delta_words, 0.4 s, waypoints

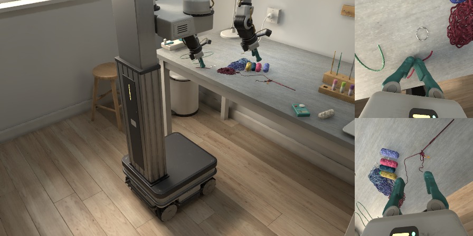R 358 572 1415, 43 88 19, 19 12 -98, 41. L 118 691 1599, 37 93 10, 25 0 -97, 0. Camera 1456, -1 54 84, 100 3 0

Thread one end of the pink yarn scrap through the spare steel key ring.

R right 0 L left 8 down 2 near 8 ccw 2
